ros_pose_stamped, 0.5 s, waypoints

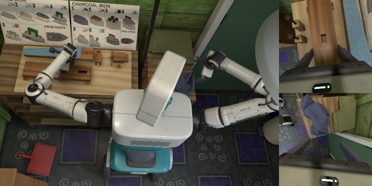R 387 -300 273, 34 -6 -94, 90 -29 34, 128. L 433 507 45, 0 34 -94, 100 1 0, 100. Base. Camera -305 151 1425, 41 -9 -91, 3 -99 11
right_pose: {position: {x: 0.3874, y: -0.3005, z: 0.2728}, orientation: {x: 0.793, y: 0.584, z: 0.119, w: 0.126}}
right_gripper: {position: 0.1280}
left_pose: {position: {x: 0.4333, y: 0.5071, z: 0.0453}, orientation: {x: -0.693, y: -0.699, z: -0.121, w: 0.123}}
left_gripper: {position: 0.0998}
base: {forward: 0.0000, left: 0.0000, turn_left: 0.000}

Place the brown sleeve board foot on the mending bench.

right_pose: {position: {x: 0.3871, y: -0.3008, z: 0.2729}, orientation: {x: 0.793, y: 0.584, z: 0.119, w: 0.126}}
left_pose: {position: {x: 0.4326, y: 0.5030, z: 0.1184}, orientation: {x: -0.727, y: -0.663, z: -0.131, w: 0.120}}
left_gripper: {position: 0.0896}
base: {forward: -0.0001, left: 0.0000, turn_left: 0.000}
